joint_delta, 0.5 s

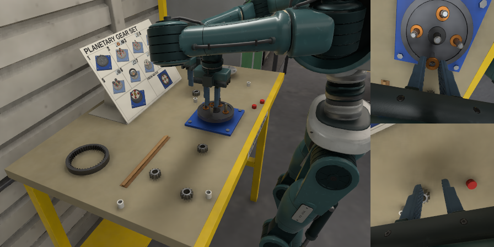R joints 71 31 -88 77 -105 78 -125, 527 -172 45, 1 0 -100, -14 -99 0, 33. L joints 86 23 -106 111 80 -75 0, 361 42 89, 0 0 -100, -100 0 0, 22. Torso joints 493. Base. Camera 58 828 563, 39 -74 -55, -90 -44 -4

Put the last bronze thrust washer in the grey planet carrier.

L488499492492487509498490 B500500500
